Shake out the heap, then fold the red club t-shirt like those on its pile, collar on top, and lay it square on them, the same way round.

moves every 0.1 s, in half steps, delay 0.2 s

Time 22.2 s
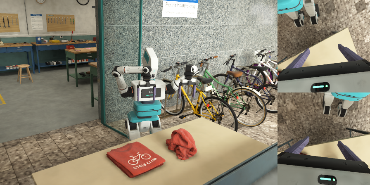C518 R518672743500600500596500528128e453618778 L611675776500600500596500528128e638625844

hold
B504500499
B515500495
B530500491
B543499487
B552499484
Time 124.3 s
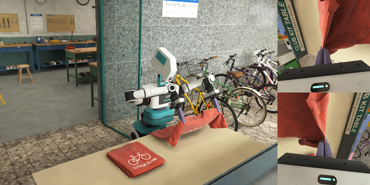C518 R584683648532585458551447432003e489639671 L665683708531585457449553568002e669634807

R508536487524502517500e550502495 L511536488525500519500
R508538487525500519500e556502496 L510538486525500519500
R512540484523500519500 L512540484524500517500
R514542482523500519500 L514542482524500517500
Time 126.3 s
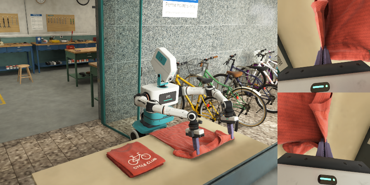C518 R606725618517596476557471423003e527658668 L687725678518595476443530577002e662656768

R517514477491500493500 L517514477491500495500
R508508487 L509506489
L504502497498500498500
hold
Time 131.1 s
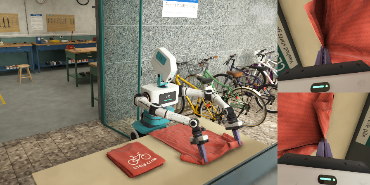C518 R617730604529588461553452430003e533665669 L697731664528588461448548570002e659663763

hold
L500500498
hold
hold
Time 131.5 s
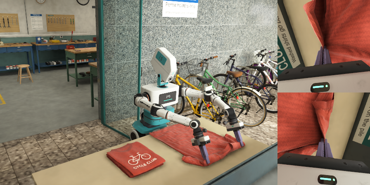C518 R619730601530586459551449431003e536666670 L699731661531586459449551569002e657665760

hold
hold
hold
hold
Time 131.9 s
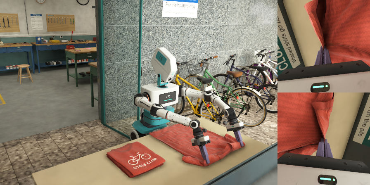C518 R619730601530586459551449431003e536666670 L699731661531586459449551569002e657665760

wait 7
R502502500500498500527 L500500500500500500527
hold
hold
hold
hold
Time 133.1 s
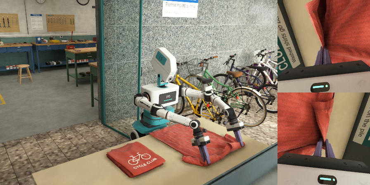C518 R619731601531586459551449431024e536667670 L699731661530586459449551569002e657665760

hold
hold
hold
hold
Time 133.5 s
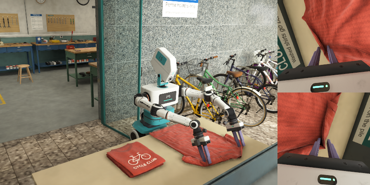C518 R619731601531586459551449431030e536667670 L699731661531586459449551569029e657665760

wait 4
R509498493493502495500 L502490500
R520496483486502490500 L502478500
R531494476482500486500 L500466500
R543492472480500485500 L502460502
R552490469477500483500 L503456504
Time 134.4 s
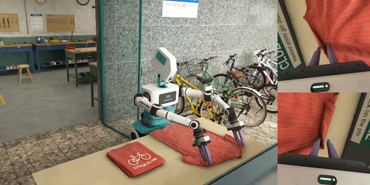C518 R621730599533582454549443433030e535667670 L700728661531586459449551569029e657664760

R556488466475500481500 L501456506
R543488474478500485500 L499456506
R528484484484500488500 L497456508
R507470495493500495500 L497456510e501468508
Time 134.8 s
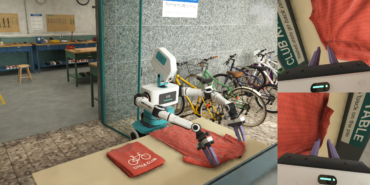C518 R632728592543569442541428444030e540670672 L700719662531586459449551569029e657659761

R488456504500500502500 L496458513502500502500
R477442507505500503500 L494458513
R471436510505500503500e464450485 L494460513502500502500
R469438512506500503500e464448489 L494466515504500501500
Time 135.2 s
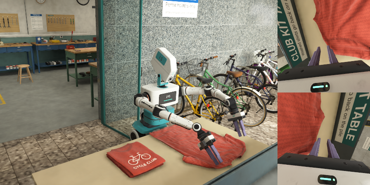C518 R634722591546563437537423449030e540668672 L699710664530586459449551569029e657653763

R470446514509500505500 L494468515502500502500
R470454518512500511500 L494472513503500504500
R469458522516498512500 L494472513505500503500
R467460527518498514500 L494474513
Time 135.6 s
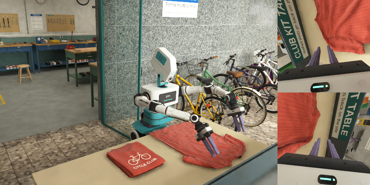C518 R627709594544567441539426445030e532658670 L698701667529587461448549570029e658648766

R463464527520500513500 L494476513502500502500
R464464531518500514500 L494478515503500504500
R460466534518500514500 L492480515505500503500
R457468538518502514500 L492482513
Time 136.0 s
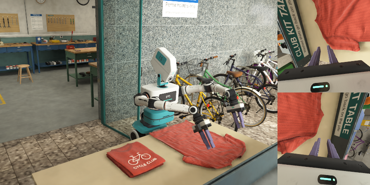C518 R620700599537578450547438437030e530651670 L696695670527589463447546571029e657645767

R457472538518502514500 L492484513502500502500
R466480531516500512500 L494488513
R477486521511500509500 L497492506502500502500
R489494512 L498498502
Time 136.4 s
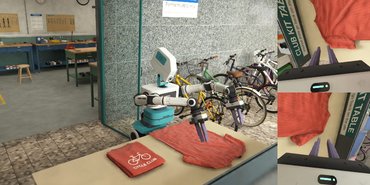C518 R611692607529588461552452429030e528646671 L695691673526590465446544572029e658643768

R496498503
hold
hold
R497502523502496500518 L504502501498494502518
